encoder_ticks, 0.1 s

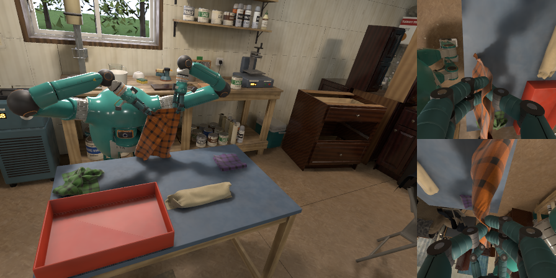R joints 137 60 -52 134 105 -59 -68, 295 81 269, 9 73 -67, -99 -3 -17, 0, tips 0 -7 144, 12 6 146, -12 5 145. L joints 143 100 -49 132 -41 104 79, 292 225 267, 17 -16 -97, 99 2 16, 0, tips 0 4 143, 12 -5 144, -12 -6 146. Torso joints 321. Base. Camera 1330 -113 689, -79 40 -46, 40 91 11
3607,2730,1460,3567,3243,1379,1271,0,0,-7,144,12,6,146,-12,5,145,3669,3185,1491,3546,1579,3231,2946,0,0,4,143,12,-5,144,-12,-6,146,321,0,0,2048

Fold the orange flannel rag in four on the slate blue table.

3568,2730,1443,3547,3228,1379,1230,0,0,12,133,12,-10,138,-12,-9,137,3642,3176,1452,3540,1527,3214,2913,0,0,-12,133,12,8,139,-12,9,138,321,0,0,2048
